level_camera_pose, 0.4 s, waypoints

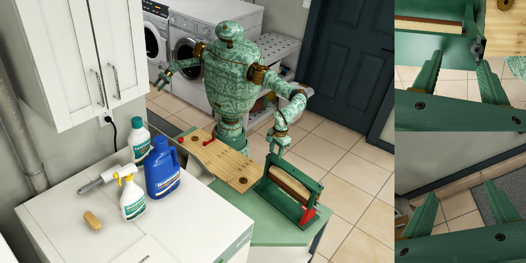R -292 1223 2111, -64 65 -42, -55 -1 83, 62. L 390 1035 1170, 0 100 0, -51 0 86, 46. Base. Camera 2098, 1 61 79, 100 -1 0
R427806778436565458445499583062 L598759543500600500449500586046 B500500500

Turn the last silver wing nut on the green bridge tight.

R427806778436565459445499583062 L595759533500600500449500586046
